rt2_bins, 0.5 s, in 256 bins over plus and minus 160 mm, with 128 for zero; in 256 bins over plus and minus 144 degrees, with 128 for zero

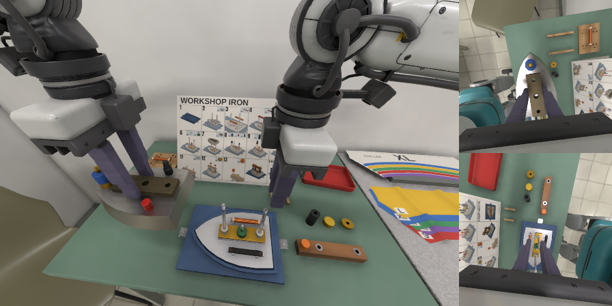R 349 -59 189, 0 -1 -100, -100 -1 0, 24. L 323 202 220, 0 -1 -100, 100 1 0, 36. Base. Camera 155 11 444, 77 9 -63, 12 -99 0

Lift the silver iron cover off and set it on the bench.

0 117 162 120 128 128 128 207 125 184 60 128 128 128 255 128 128 128
